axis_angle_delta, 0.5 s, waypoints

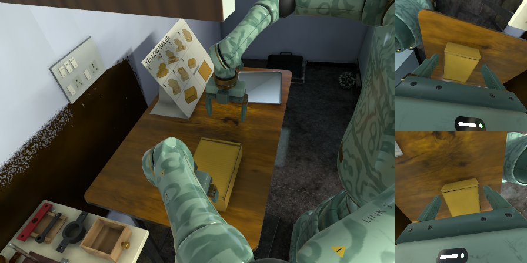R 488 -78 176, 4 0 -100, -100 -1 -4, 100. L 490 222 174, 2 -30 -95, 100 2 1, 100. Base. Camera 295 527 730, 32 -64 -70, -93 -33 -13

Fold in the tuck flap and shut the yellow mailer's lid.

right position: 0.7 -2.0 0.7; rotation: -0.11 0.99 0.03 2.4
left position: 0.0 0.0 -0.1; rotation: -0.01 0.97 -0.26 0.1
base: 0.0 0.0 0.0
